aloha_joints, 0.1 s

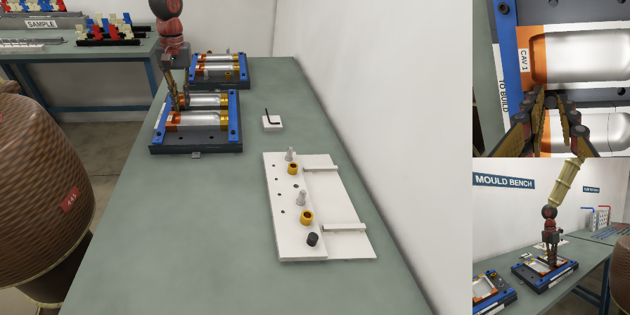R joints -45 18 35 99 0 29 -52, 389 359 80, -1 -1 -100, 99 11 -1, 18. Torso joints 321. Camera 629 -334 481, -7 74 -67, 100 9 -1
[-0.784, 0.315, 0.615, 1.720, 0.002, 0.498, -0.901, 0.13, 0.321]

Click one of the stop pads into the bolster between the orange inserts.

[-0.784, 0.315, 0.615, 1.719, 0.000, 0.500, -0.899, 0.21, 0.321]
